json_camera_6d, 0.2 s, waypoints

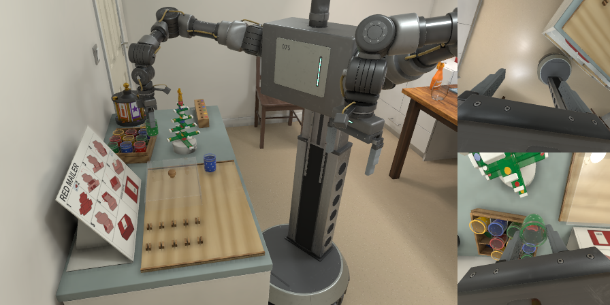R -329 -129 1419, 2 85 52, 44 46 -77, 49. L 294 14 821, 1 85 52, -55 -43 72, 110. Base. Camera 801, -1 -85 -52
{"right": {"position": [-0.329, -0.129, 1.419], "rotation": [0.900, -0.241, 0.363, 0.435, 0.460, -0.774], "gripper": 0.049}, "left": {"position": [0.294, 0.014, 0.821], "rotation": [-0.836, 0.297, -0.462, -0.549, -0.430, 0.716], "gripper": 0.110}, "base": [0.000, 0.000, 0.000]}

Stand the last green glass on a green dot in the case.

{"right": {"position": [-0.399, -0.175, 1.496], "rotation": [0.795, -0.327, 0.511, 0.606, 0.409, -0.682], "gripper": 0.043}, "left": {"position": [0.294, 0.015, 0.821], "rotation": [-0.832, 0.301, -0.467, -0.555, -0.427, 0.714], "gripper": 0.110}, "base": [0.000, 0.000, -0.001]}
